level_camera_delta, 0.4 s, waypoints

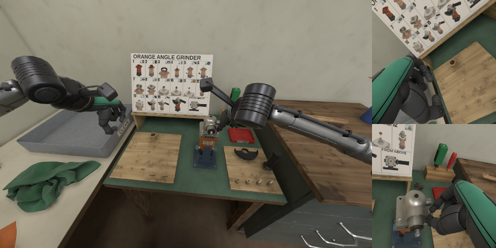R 120 288 332, -23 94 25, 55 -8 83, 0, tips 15 37 124, 16 58 125, 7 44 70, -10 41 63, -21 40 57. L -225 275 316, 0 100 0, -9 0 -100, 15, tips 17 -26 106, 17 -69 107, 6 -44 74, -10 -40 66, -21 -39 59. Base. Head 0 31. Camera 518, 0 64 77, 100 0 0

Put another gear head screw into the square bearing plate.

R500502500t500501500i500498499m500500500r500500500l500500500 L500500500500500500501t500501500i500500500m500500500r500499500l500500500 B500500500
